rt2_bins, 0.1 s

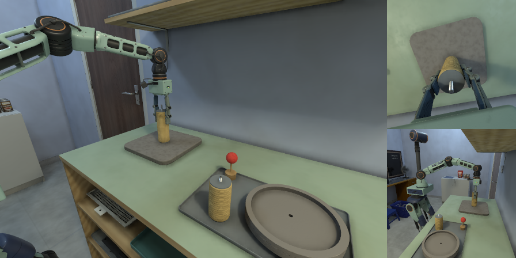R 664 -33 984, -1 0 -100, -5 100 0, 56. Base. Camera 96 -641 1232, 75 56 -35, 59 -80 -1

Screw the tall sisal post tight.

0 128 128 128 128 128 125 128 128 128 128
